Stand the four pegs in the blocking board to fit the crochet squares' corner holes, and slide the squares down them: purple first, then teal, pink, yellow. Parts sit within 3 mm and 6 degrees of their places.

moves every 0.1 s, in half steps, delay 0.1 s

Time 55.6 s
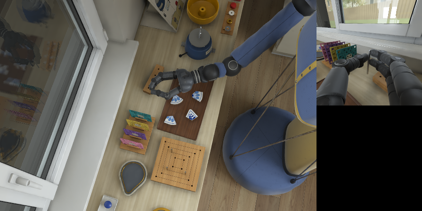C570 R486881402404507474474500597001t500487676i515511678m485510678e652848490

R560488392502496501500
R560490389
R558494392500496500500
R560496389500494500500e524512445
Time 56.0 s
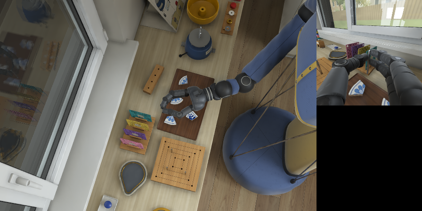C570 R499879379404508472472500596001t500487676i515511678m485510678e659852478

R559496391e519510445
R560500392500496500500e522510439
R559502391500494500500e523510438
R559502391500494500500e521508437
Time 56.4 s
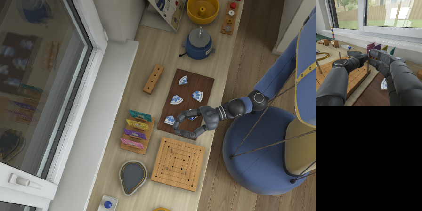C570 R514879352406508468468500595001t500487676i515511678m485510678e665855461

R557504394500494500500e520506440
R548510412500494500500e513504453
R535518437500494500500e508502468
R519518467e503502486
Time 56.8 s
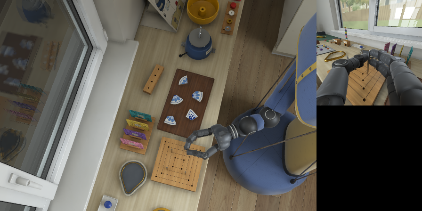C570 R523881335407508465465500594001t500487676i515511678m485510678e668856451

R506516488e497500496
R501508498e496500503
hold
hold
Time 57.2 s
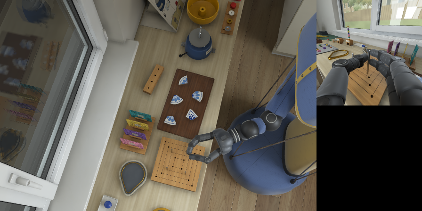C570 R525884332407508464464500593001t500487676i515511678m485510678e668856449

hold
hold
hold
Rm500492497
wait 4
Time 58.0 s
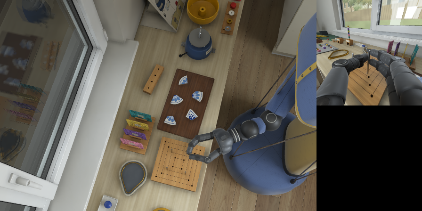C570 R525884332407508464464500593001t500487676i515511678m485510678e668856449

R501500498
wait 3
R499508502505500498500
R496514503508502497500
R497514501
R501510498
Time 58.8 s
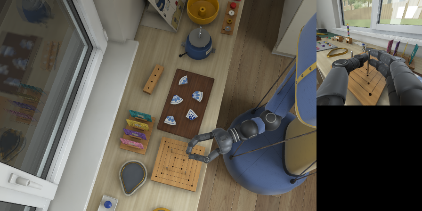C570 R524886333407510465464497593001t500487676i515511678m485510678e668856448

R501508498
R501506498
R501504498
R501504498
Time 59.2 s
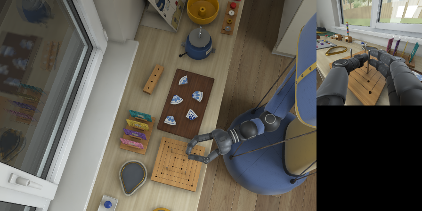C570 R524888333407510465464497593001t500487676i515511678m485510678e668856448

hold
R501500498
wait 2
R501506498
R501514498
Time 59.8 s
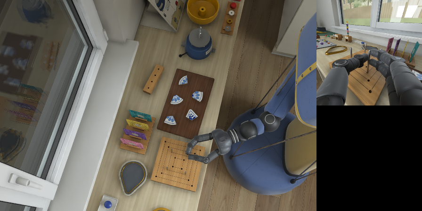C570 R524889333407510465464497593001t500487676i515511678m485510678e668856448

R501516498
R501514498
hold
R501502498
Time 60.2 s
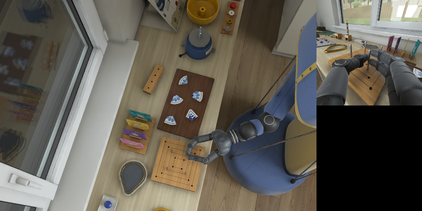C570 R524893333407510465464497593001t500487676i515511678m485510678e668856447

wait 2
Rt500505498i500496499m500496499
Rt500499500i500499500m500499500
Rt500498500i500502500m500501500
Rt500497500i500503500m500503500
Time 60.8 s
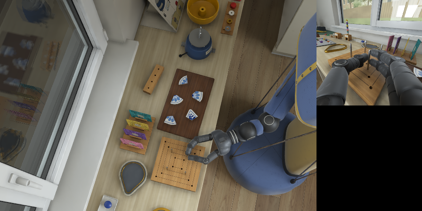C570 R524893333407510465464497593002t500486677i515511678m485511679e668856447

Rt500497500i500504500m500504500
Rt500497500i500504500m500504500
Rm500504500
hold
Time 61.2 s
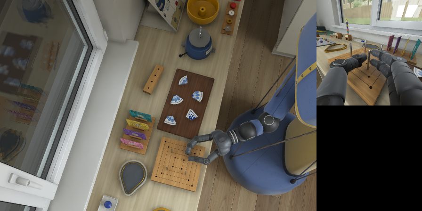C570 R524893333407510465464497593011t500482677i515515678m485515679e668857447

hold
hold
hold
hold
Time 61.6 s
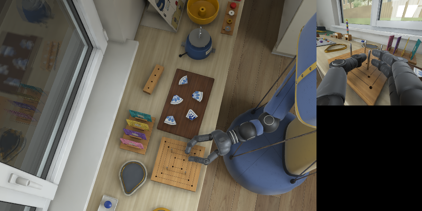C570 R524893333407510465464497593013t500481677i515516678m485517679e668856447

R507496499
R514490503
R523478507e514496521
R531462509
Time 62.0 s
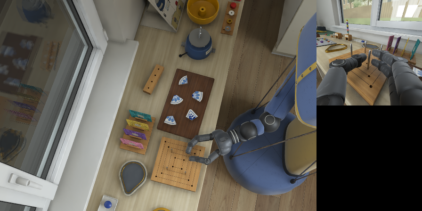C570 R526892333407510465464497593013t500481677i515516678m485517679e669856448

R528452510504496505500
R519444507511488513500
R508450506523480521500
R497458505532472530500
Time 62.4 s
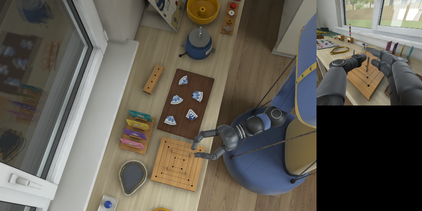C570 R531882335408508461461492592013t500481677i515516678m485517679e671855456

R489468503538466535500e407486614
R487472504539464538500
R484472505538466540500
R481474506537466542500
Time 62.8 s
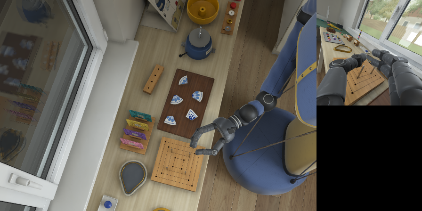C570 R530874336418500443448458574013t500481677i515517678m485517679e655852477

R478474507536466543500
R476474508535468545500
R473476509535468545500e384452577
R471478508533468544500e381448569
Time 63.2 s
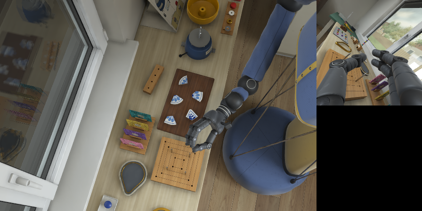C570 R525869338435494424453425547013t500481677i515517678m485517679e633845495

R469480509533470546500e385444562
R469480509532470548500
R466478509531470550500
R464480508531470550500
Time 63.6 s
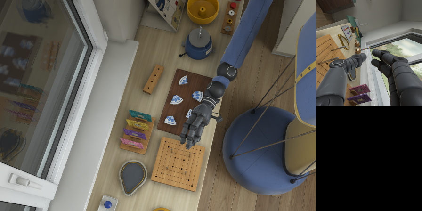C570 R518864340457496410480403514013t500481677i515517678m485517679e603831510

R461482509531470550500
R461482509529470549500e387422527
R461482509528470550500e388418521
R461486509528470550500e392416514
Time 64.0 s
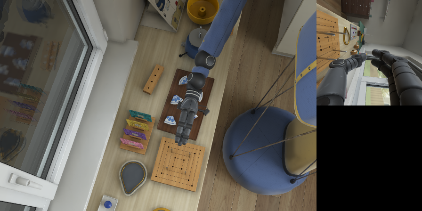C570 R511861342475502403511401495013t500481677i515517678m485517679e586820514

R460486508526468550500
R460486508526468550500
R459486510525468551500
R460488508524468549500
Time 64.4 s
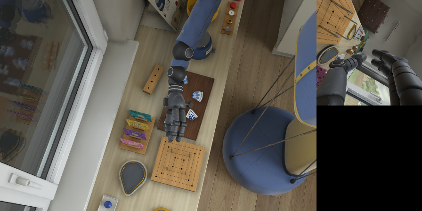C570 R503858345494515401550415484013t500481677i515517678m485517679e564803516

R460490508524468549500
R460490508524466549500e405396476
R460490508524464549500
R458492508524464549500
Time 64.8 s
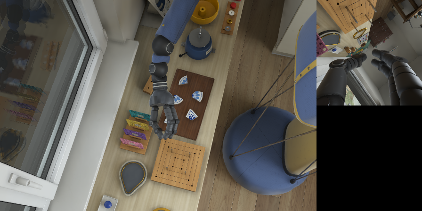C570 R493857347510535407584446489013t500481677i515517678m485517679e540777510

R461496507524464546500
R463496506524462544500
R465496507524462544500
R462498508524460544500e433392434
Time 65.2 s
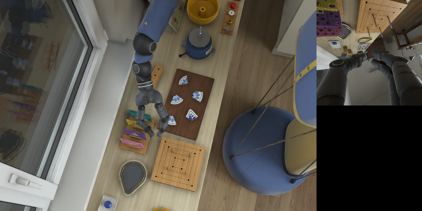C570 R484857350519554418597479509013t500481677i515517678m485517679e525756500

R465500507525460542500
R466500505526460541500
R468504506527458539500
R467506503527456539500
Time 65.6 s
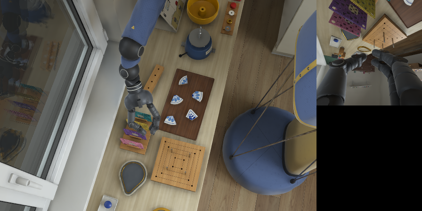C570 R476858352521574436593506537013t500481677i515517678m485517679e513734484

R470508502528456537500
R474510502532456534500
R474512502533456533500
R477516501534454531500e478452385
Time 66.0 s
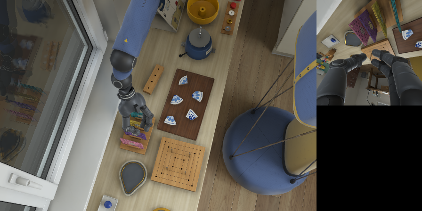C570 R469861354516590459571518568013t500481677i515517678m485517679e506717461

R480518499535454527500e483482392
R483522498536454525500e490498389
R488526498535460523500e494510393
R493526496531468518500
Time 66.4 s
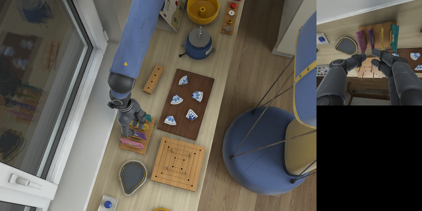C570 R463866355506599487540509591013t500481677i515517678m485517679e504714440

R496522495521478511500
R501520494509490505500
R504512497e498556517
hold
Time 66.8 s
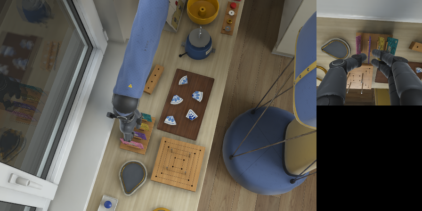C570 R462870355501600500527500596013t500481677i515517678m485517679e504718433

hold
R504498497
hold
hold
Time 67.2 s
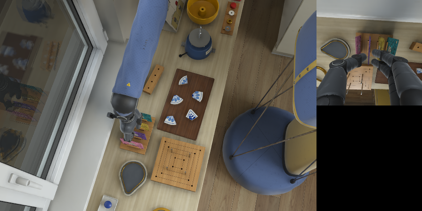C570 R462871356501600499527500596013t500481677i515517678m485517679e504720434

hold
hold
R499512497502500501500
R496526495
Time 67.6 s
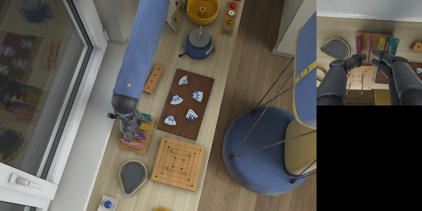C570 R462871355501600500527500596013t500481677i515517678m485517679e504721433

R498530495
R497524496e503540499
R501522498e503544504
R503518499e503538504
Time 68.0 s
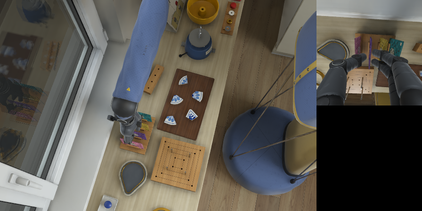C570 R461878355501600500527500596013t500481677i515517678m485517679e504728433

R503510499501500503500e502524501
hold
hold
hold
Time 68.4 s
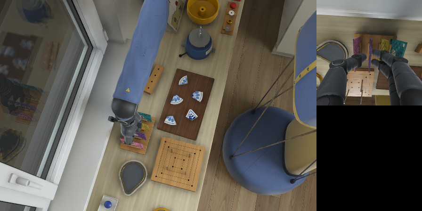C570 R461880355500600500527500596013t500481677i515517678m485517679e504730433

Rt500505500i500496500m500495500
Ri500495500m500494500
Rt500505500i500495500m500494500
R503498499t500505500i500495500m500493499
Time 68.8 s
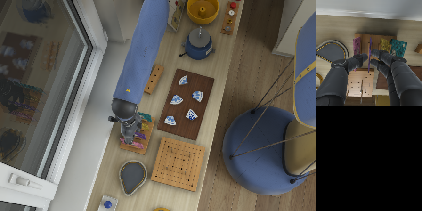C570 R461880355500600500527500596005t500485677i515513678m485513679e504730433

Rt500505500i500495500
Rt500501499i500499499m500498499
Rt500505497i500497498m500496498
Rt500508496i500495497m500493497
R501496498t500510495i500493497m500492496
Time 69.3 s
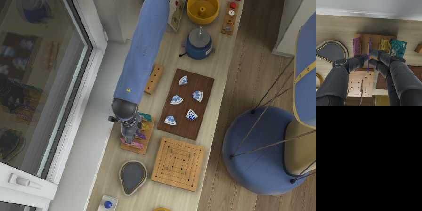C570 R461880355500600500527500596001t500487677i515511678m485510678e504730433

R501488498
R501478498t500509496m500492497
R503454499
R505430498
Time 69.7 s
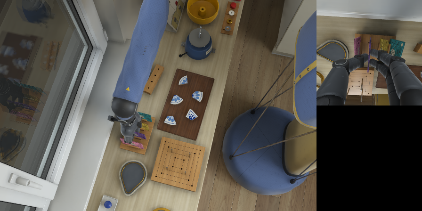C570 R461877355499600500527500596000t500488676i515510678m485510678e504729434

R526416493
R548414486
R566420480499502497500
R572432479497506494500
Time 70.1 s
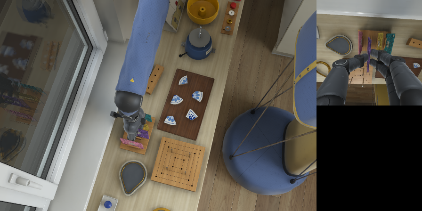C570 R468859353499600500528500596000t500488676i515510678m485510678e504717439

R553458485485518486500
R529482492473534475500
R517494498467542467500
R519498498466544465500
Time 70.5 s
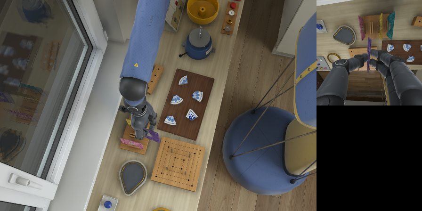C570 R478851350510598486545508589000t500488676i515510678m485510678e505716451

R525500495467544463500
R527500491469544464500e529590592
R531502489472544463500e534592583
R533506488473544461500
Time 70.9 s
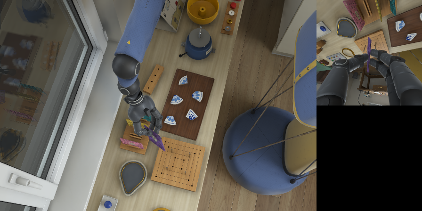C570 R484851348527585455576509564000t500488676i515510678m485510678e511738477

R533510488476544459500
R532512490477544457500
R535514489479544458500
R538514488480544456500
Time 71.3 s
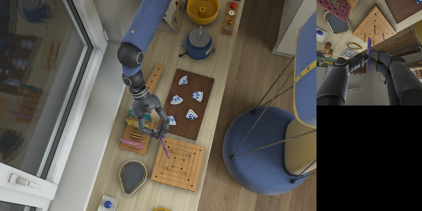C570 R490852346532569436592494539000t500488676i515510678m485510678e518754488

R538514483480542456500
R538518483480540456500
R539520486481540454500
R539522486482540452500
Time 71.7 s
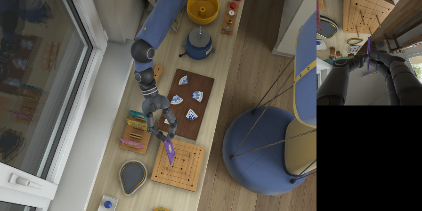C570 R499856342528547416592462509000t500488676i515510678m485510678e538784501

R537524485484540453500
R536526487484538453500
R534526486484538453500
R534528486485538452500
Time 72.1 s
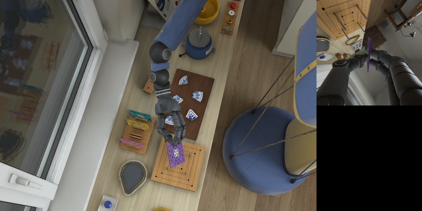C570 R506861340515529406572432491000t500488676i515510678m485510678e559806506

R531530487485538452500e605586505
R529532488483538451500e606580499
R526536489483538451500e610578492
R523538490485536452500e614576484
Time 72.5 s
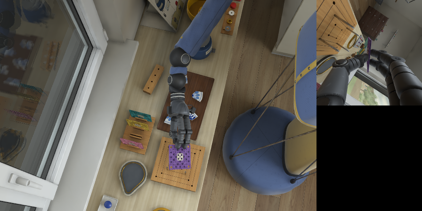C570 R511867338499517401543411485000t500488676i515510678m485510678e575819506

R519540490485536452500e613572477
R514540491484536453500e606562474
R510540494486528466500
R506534497492516480500
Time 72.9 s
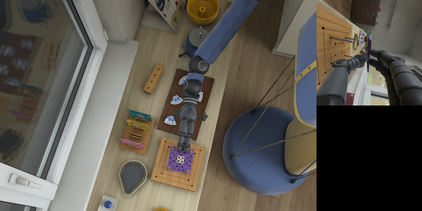C570 R515876337477509403503401490000t500488676i515510678m485510678e602836501

R502526496497508492500
R500516496499504497500
R502506496
hold
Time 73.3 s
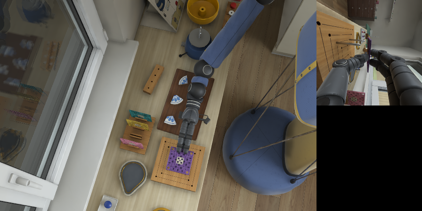C570 R514880337474509404499400491000t500488676i515510678m485510678e605838499

hold
hold
hold
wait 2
R496502500499500502500
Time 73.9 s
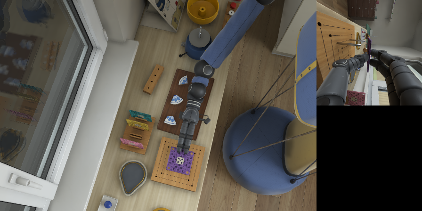C570 R515881337474509404499400491000t500488676i515510678m485510678e605838499

R492506503497500501500
R494508503497502501500
R496508503
R498510499499500502500
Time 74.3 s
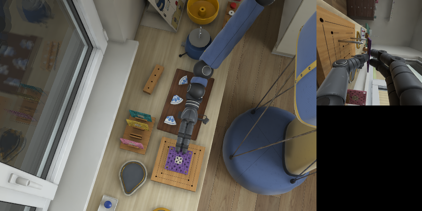C570 R513882337473507404500400493000t500488676i515510678m485510678e606839498

R498510499
R501510498
R503510499
R503510499
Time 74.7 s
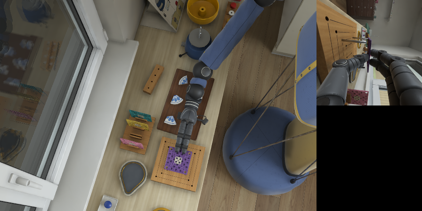C570 R513885337474506404500400493000t500488676i515510678m485510678e605839497

R501512498
R500514496505500498500
R502512496511500497500
R501506498
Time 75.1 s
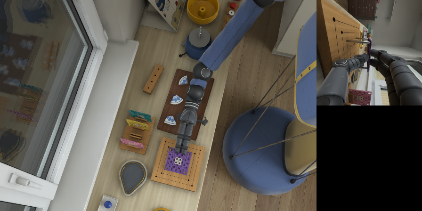C570 R513888337474509404499400491000t500488676i515510678m485510678e605839496

hold
hold
R502496496508500497500t500506498i500495498m500493497
R502492496516500495500t500502499i500498499m500498499
